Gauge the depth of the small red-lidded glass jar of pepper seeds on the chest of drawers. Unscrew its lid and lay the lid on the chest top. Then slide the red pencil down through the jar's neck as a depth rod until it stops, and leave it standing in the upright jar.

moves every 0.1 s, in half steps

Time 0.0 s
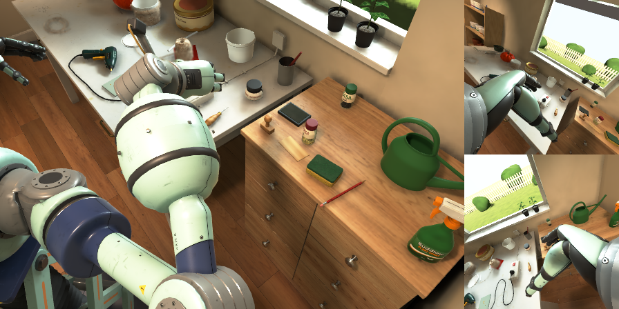C552 R470612392465562570594521529096t515488623i521606624m504606625r487607622e485601271 L371630426582557499498502400096t515512623i521394624m504394625r487393622e265651408

R501500496 L499498496
R513512504500506498500t500503501i500497501m500496500r500496500
R531536522499516496500t500507501i500493501m500493500r500493500
R545556536499526494500t500510501i500490501m500490500r500490500
R553568545499530492500t500511500i500489500m500489500r500490500
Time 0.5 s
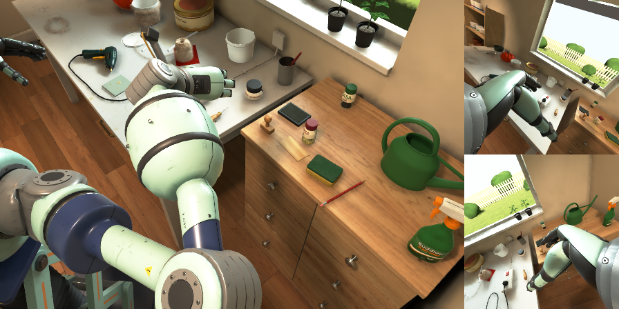C552 R478621398477564574597518515086t515496624i521597626m504598625r488598622e487598275 L371629426582557499498502400096t515512623i521394624m504394625r487393622e265651408

R557572547499532492500t500508500m500495500r500494500
R557572547499534492500t500513501i500494501m500496500r500494500
R557570547499534490500t500502500i500499500r500499500
R559572546499532490500t500501500i500498500m500496500r500497500
R561572546501532492500t500513499i500492500m500496500r500498500
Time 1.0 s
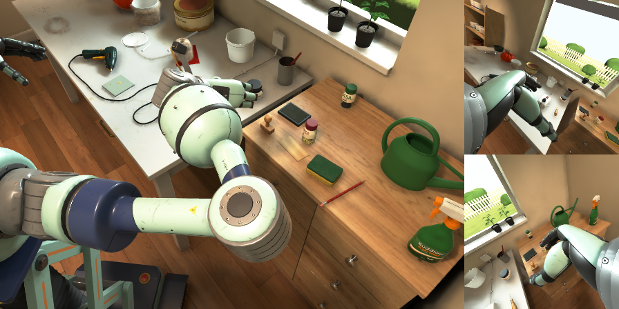C552 R494641413504566575598510486071t515505625i521590626m504591625r488592622e500602300 L371629426582557499498502400096t515512623i521394624m504394625r487393622e265651408

R559572544501534492500t500499500i500500499m500499500
R558572542501534490500i500501500m500499500
R560576540501534490500
R559580532503532490500
R560582526507532489500e482624573 L499498496
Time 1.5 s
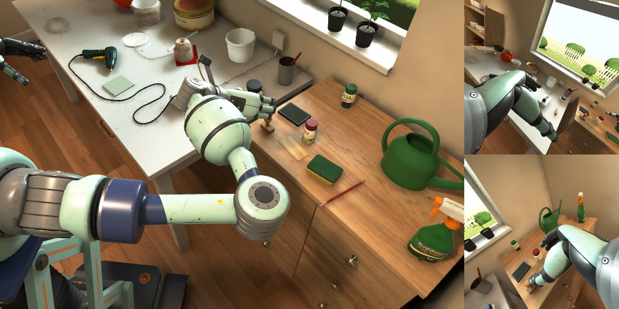C552 R511662425533563571590502456070t515504625i521589626m504590625r488590622e505635324 L372629426582557499498502400096t515512623i521394624m504394625r487393622e265651408

R562580512512532484500
R560576498518530481500
R558574482522524481500e478572519
R556568470524522481500e476576501
R552572467526520480500e463602497
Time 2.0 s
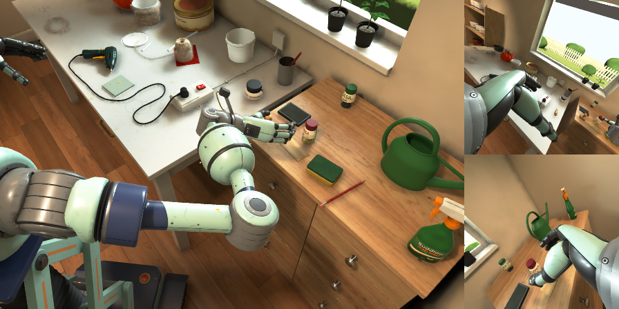C552 R528681423558542569577499436070t515504625i521589626m504590625r488590622e502652327 L371629426582557499498502400096t515512623i521394624m504394625r487393622e265651408

R548578471525520478500e437640499
R540582480522518481500e414656508
R529578492518514483500e402642524
R516554498511510490500e422598533
R502522500e458546530
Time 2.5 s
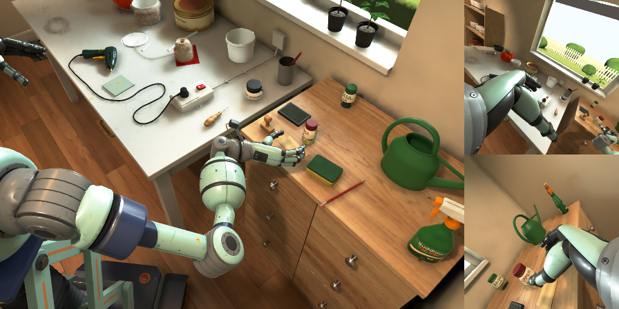C552 R537699420572523566568500426070t515504625i521589626m504590625r488590622e484683324 L371630426582557499498502400096t515512623i521394624m504394625r487393622e265651408

R500500500502500498500
R500496498
R500498498t500499500i500501500
R514504510t500503500i500497500m500496500r500496500e483516537
R532518530t500504500i500496500m500495500r500495500e464530562
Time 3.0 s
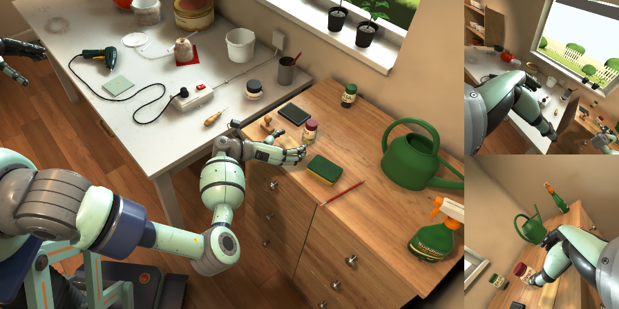C552 R539700423571522566568500427068t515505625i521588626m504588625r488588622e482685326 L371629426582557499498502400096t515512623i521394624m504394625r487393622e265651408

R547528544m500495500r500495500e451536582
R552532551t500504500i500496500m500495500r500495500e445530599
R547532550t500504500i500496500m500495500r500495500e452516602
R538526541i500496500m500495500r500495500e468498591
R530518530t500504500i500496500m500495500r500495500e482488577
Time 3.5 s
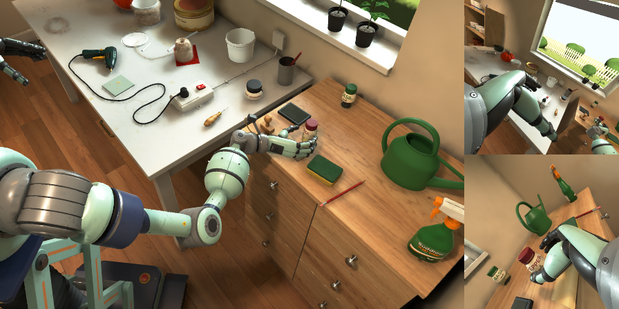C552 R551708436572522566568500427055t515511625i521582626m504580625r488581622e471691344 L371630426582557499498502400096t515512623i521394624m504394625r487393622e265651408

R523510519t500504500i500495500m500495500r500495500e487484564
R512506511t500504500i500495500m500495500r500495500e489488550
Rt500504500i500495500m500495500r500495500e491490536
Rt500504500i500494500m500498500r500495500
Rt500504500i500494500m500501500r500495500
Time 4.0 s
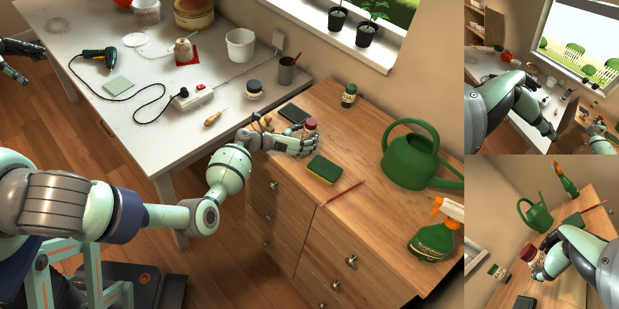C552 R554709438571522566568500427043t515517625i521574626m504574625r488573622e470690350 L371629426582557499498502400096t515512623i521394624m504394625r487393622e265651408

Rt500505500i500494500r500495500
Rt500505500i500497500r500495500
Rt500504499i500497499m500498499r500497500
Rt500510498i500493498m500495499
Rt501517497i500490498m500494499r500497499
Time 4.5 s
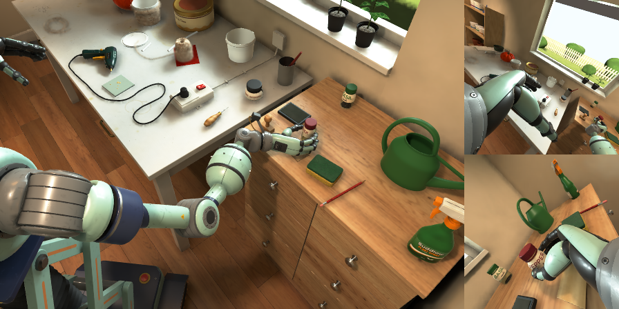C552 R554709438571522566568500427039t516519624i521572625m504573625r488569622e470690350 L371630426582557499498502400096t515512623i521394624m504394625r487393622e265651408

Rt501518496i500490498m500495499
Rt501518496i499488497m500496499
Rm500496499
R499498494
R499496492
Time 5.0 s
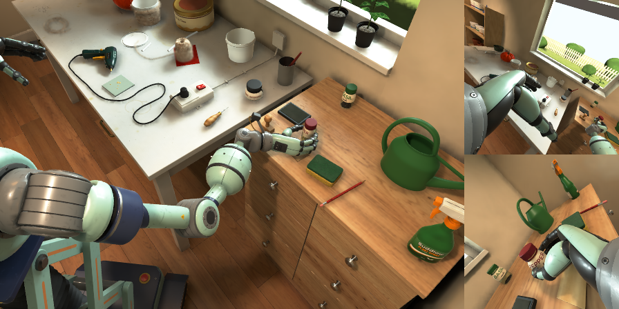C552 R554709438571522566568500427037t516520624i520572625m504572625r487568621e470690349 L371630426582557499498502400096t515512623i521394624m504394625r487393622e265651408

hold
hold
hold
hold
Li501500500r500507501
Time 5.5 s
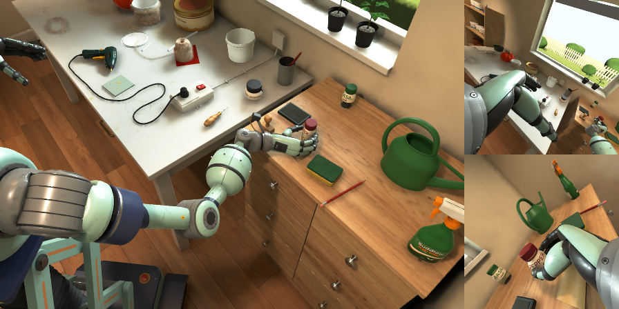C552 R554709438571522566568500427037t516520624i520572625m504572625r487568621e470690349 L371630426582557499498502400096t515512623i521394624m504394625r487393622e265651408

Li502500500m501500500r500533498
Rt499518497i500488498 Lm502500500r502562474
Li502500500r502556453
Lr504532449
Lr502508471
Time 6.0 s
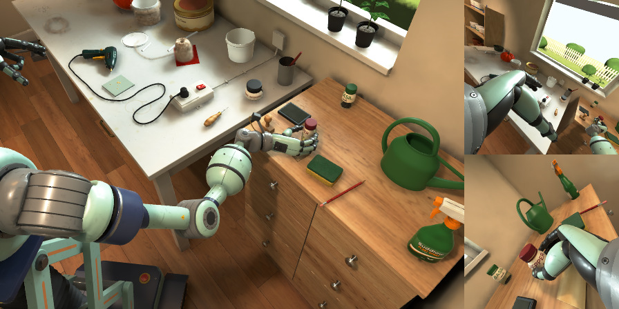C552 R554709438571522566568500427037t514519625i521571626m504572625r487568621e470690349 L371630426582557499498502400096t515512623i524395624m506394625r490460574e265651408

hold
Lr500500495
R493488495500498500500 Lt500497501i500506501m500503500
R485466494500494500500e492504501 Lt500494501i500510501m500507500
R475440491500488500500t502518496e490514485 L503506495503504506500t500491501i500512501m500510500
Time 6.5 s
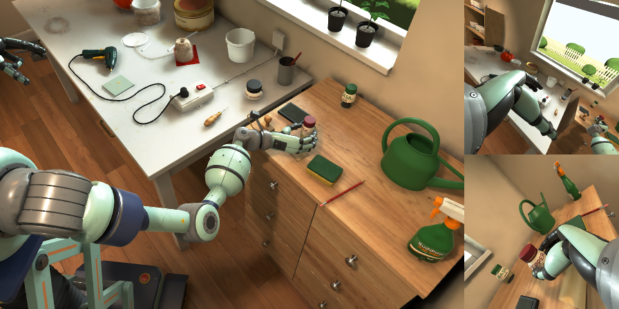C552 R552705438569522569570500429037t514519625i521571626m504572625r487568621e470691347 L372630426582557499497502400093t515508624i524403626m506398625r490460566e265651408

R462420487500480500500e498512468 L511520490506510517500t500489501i500511500m500511500
R449416485502474500500e508506454 L518532487510516527500t500489500i500510500m500511500
R439428484502468500500e513500448 L523536489510518531500t500489500i500504500m500511500
R431452485500464500500e514500443 L521540489511520533500t500495500i500504500m500505500
R429470486500464500500e513498446 L521538489510520531500t500496500i500503500m500505500
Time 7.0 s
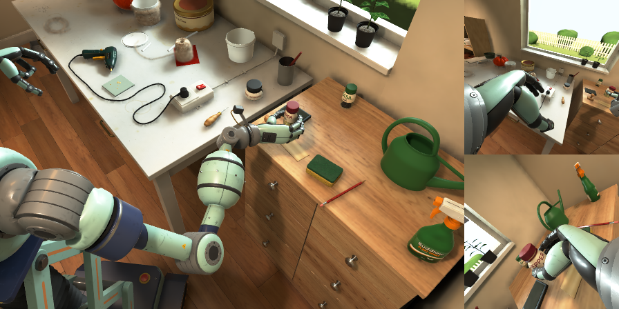C552 R535687435547523585587500451037t515519625i521571626m504572625r487568621e472693329 L376640424564577493480508402066t515494624i524413626m506413625r490460566e269648411

R427484486502464500500e511494448 L521538489510518531500t500496500i500502500m500502500
R428492488502462500500e511490450 L521538489510518531500t501482499i499508500m500508499r500500498
R430498488502462500500e511486452 L523538489510518531500t500499500i500501500m501501500r499500500
R429500486500462498500e512484458 L522538487510518531500t500502500r500500501
R430498488500462498500e515480462 L520538487510518531500r500500501
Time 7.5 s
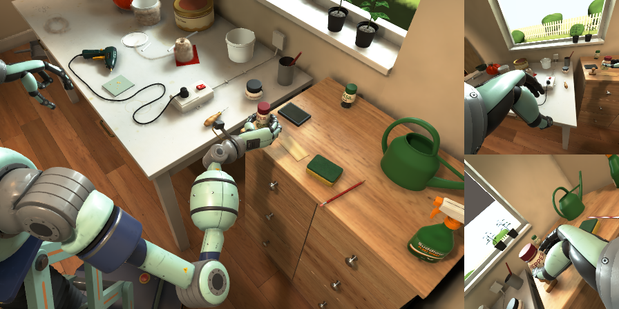C552 R514686433515523596599500485037t515519625i521571626m504572625r487568621e476690309 L380652422538592492461508408058t515489625i524417626m507416625r490460566e278644416

R430498488500464500500e518478467 L520540487510518531500m500499500
R430498488500464500500e518474473 L522540487510518531500i500499500
R428500490500462500500e519472477 L522540487510520531500
R428500490502462500500e514478484 L522538487510520531500
R428498490500462500500e509488489 L522540487510518531500
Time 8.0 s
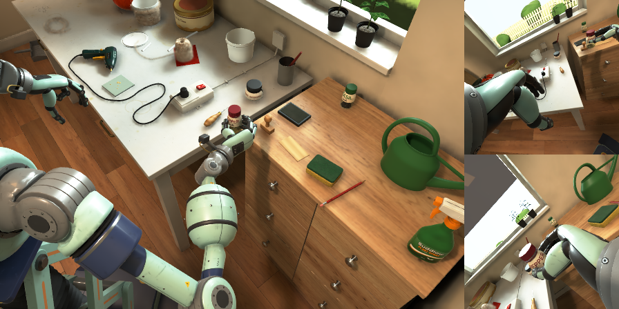C552 R493686430481522596598500519037t515519625i521571626m504572625r487568621e479683297 L385664420508600497444502417060t515491624i524416626m507416625r490460566e290640419

R430498490500464500500e514484496 L518532487510532525500
R434498491500466500500 L509516493508562513500
R436498493500466500500 L500502498502584502500e442498490
R438498492500468500500 L496498499500588498500
R442498492500470500500 L498496498500586498500
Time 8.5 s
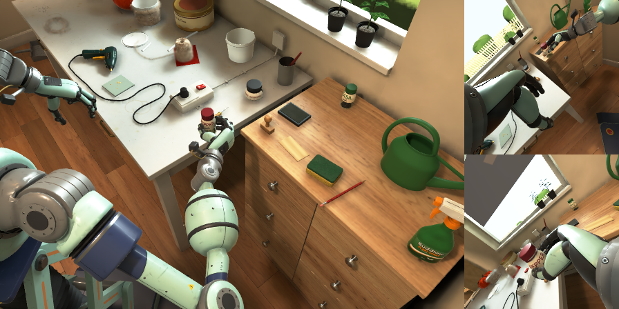C552 R474686428453523585587500549037t515519625i521571626m504572625r487568621e483676292 L386667419499600500405499468060t515491624i524416626m506416625r490460566e286638419

R446498491500472500500 L500498498500584498500
R447500493500472502500 L502498498500582500500
R445500494500470502500 L499498496500584500500
R440498492500468500500 L499498496500590500500e544506508
R438498492500468500500 L499498496500594500500
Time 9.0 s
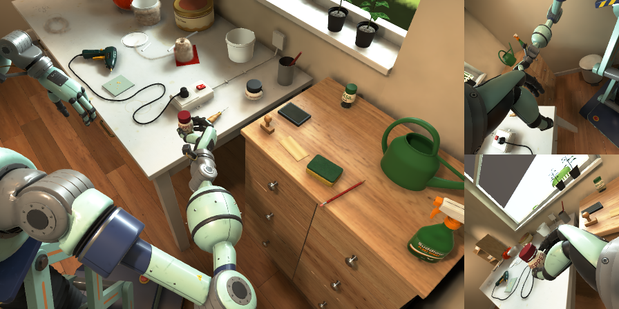C552 R458686426431522569571500571037t515519625i521571626m504572625r487568621e489668293 L386667419500600500411500546060t515491624i524416626m506416625r490460566e288640419

R434498493500466500500 L499498496500598500500
R430498492502464500500 L501500494500604500500e594496509
R426496492502462500500 L501500494500608500500e600472508
R426496490500462500500 L501498494502610500500e598436507
R426496490500462500500 L501498496502610500500e591410499
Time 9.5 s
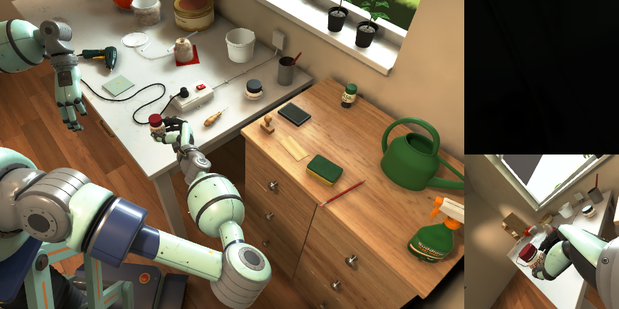C552 R437686424412522542543500590037t515519625i521571626m504572625r487568621e496661303 L387667419500600500490500599060t515491624i524416626m506416625r490460566e309633422

R426498488500462500500 L499496496502608500500e594404491
R428496490500464500500 L499496496502604500500e588412482
R434498491500466498500 L499498496502598500500e580444479
R434498493500466498500 L499498496502596500500e566470479
R433498495500466498500 L499498496500598500500e557468478
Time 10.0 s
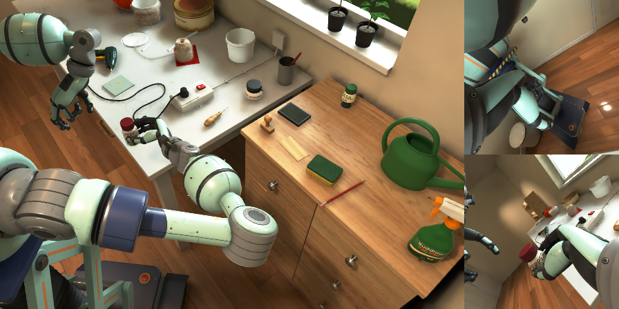C552 R418686422403522511511500599037t515519625i521571626m504572625r487568621e501655320 L386667419500600500575500567060t515491624i524416626m506416625r490460566e328613418

R428498494500466500500 L499498496500590502500e545462478
R426496494500466500500 L499498496502552502500
R423498495500464498500 L499500494500518500500
R421498495500462498500e478506602
R421500497500464500500e474502603
